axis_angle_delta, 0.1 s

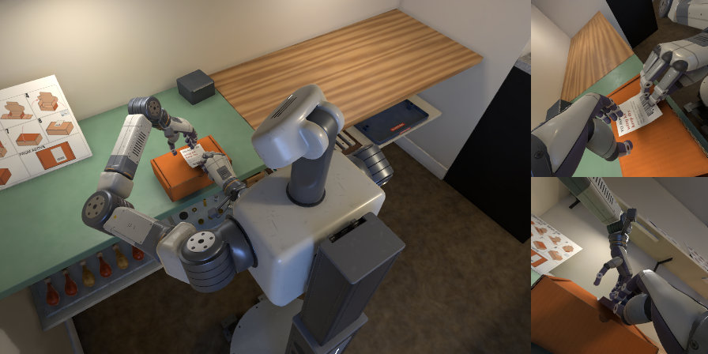R 506 30 948, 87 8 -48, 48 5 88, 0, tips 16 42 123, 21 51 125, 2 50 124, -13 46 120, -27 49 109. L 589 56 963, -1 10 -100, -8 99 10, 48, tips 15 -15 124, 21 -78 125, 4 -78 126, -12 -78 122, -27 -81 109. Base. Camera -273 343 1873, 51 -38 -77, -57 -82 3

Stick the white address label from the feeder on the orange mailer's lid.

right position: 0.1 -0.1 -0.2; rotation: 0.58 0.71 -0.40 0.3; gripper: 0.0; thumb: 0.1 3.3 -1.8; index: -0.3 -2.8 -1.7; middle: 0.3 -0.9 -0.5; ring: 0.2 -0.6 -0.3; little: 0.0 0.0 0.0
left position: 0.1 0.0 -1.4; gripper: 4.8; thumb: 0.0 0.0 0.0; index: 0.0 0.1 0.0; middle: 0.0 0.0 0.0; ring: 0.0 0.0 0.0; little: 0.0 0.0 0.0
base: 0.0 0.0 0.0
